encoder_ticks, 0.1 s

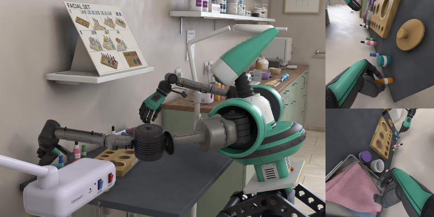R joints 104 62 -71 98 -88 72 130, 615 -261 892, 34 -28 -90, 25 95 -20, 26, tips 15 26 124, 21 68 125, 4 67 125, -13 67 122, -27 70 109. L joints 99 47 -72 42 119 -64 -112, 752 389 827, 59 7 -81, -10 100 1, 4, tips 15 -33 124, 16 -60 125, 6 -44 69, -10 -40 61, -21 -40 55. Torso joints 111. Base. Camera -240 1652 1343, 38 -91 -18, -92 -39 2
3233,2756,1240,3160,1052,2869,3527,26,15,26,124,21,68,125,4,67,125,-13,67,122,-27,70,109,3178,2587,1226,2530,3407,1315,770,4,15,-33,124,16,-60,125,6,-44,69,-10,-40,61,-21,-40,55,111,0,0,2048

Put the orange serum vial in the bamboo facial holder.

3233,2756,1240,3160,1052,2868,3527,26,15,26,124,21,67,125,4,67,125,-13,68,122,-27,69,109,3178,2587,1226,2530,3407,1315,770,0,16,-45,121,18,-48,121,6,-44,66,-10,-40,58,-21,-40,53,111,0,0,2048
